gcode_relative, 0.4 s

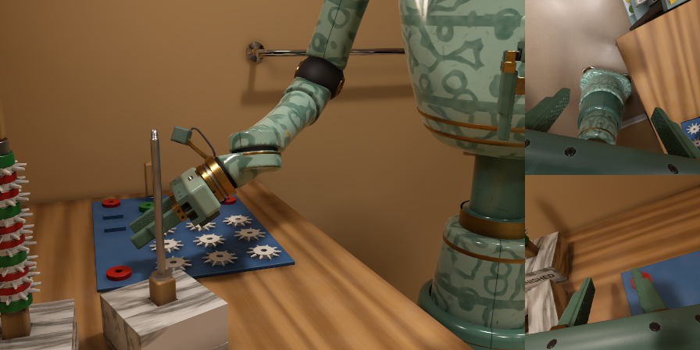R 334 -529 94, 47 -71 -53, -85 -53 -5, 50. L 349 4 282, 0 0 -100, -1 -100 0, 110. Base. Camera 977 -145 393, -92 -28 -28, -29 96 1

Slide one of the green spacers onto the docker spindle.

T1 G91 G1 X-73.6 Y-47.6 Z-0.8 A4.0 B2.0 C-14.8 S50.5
